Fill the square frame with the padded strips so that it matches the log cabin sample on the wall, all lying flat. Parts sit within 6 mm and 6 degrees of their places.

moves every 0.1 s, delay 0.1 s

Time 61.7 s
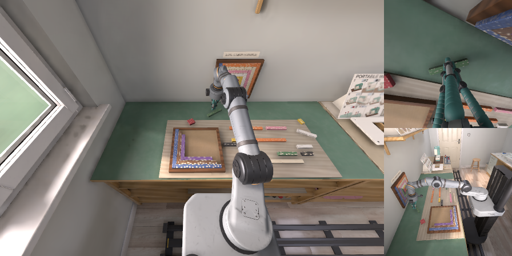C551 R540670439500599517544485588004e546592367 E500550

R500510502
R500511501
R500509500
R500506498
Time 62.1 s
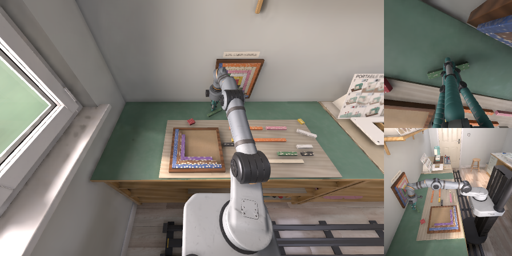C551 R541673440500599517544485588004e545596369 E500550

R502502494
R505499489
R506499485
R505500486
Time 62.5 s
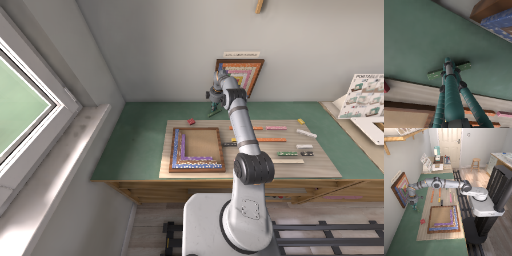C551 R541675438500598517544484588004e547592367 E500550

R503498490
R501491495
R500483498499500501540
R501479493495500500540
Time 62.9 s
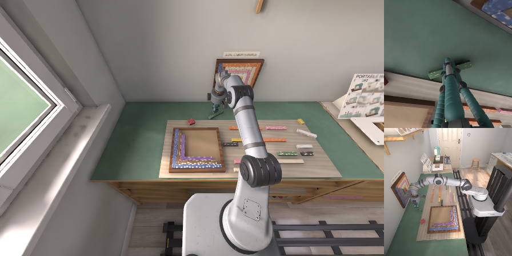C551 R543674434500598518544484588004e550587363 E500550

R503482486490500500540
R502492483488500500538
R503502483489500500500
R502504489493500500500
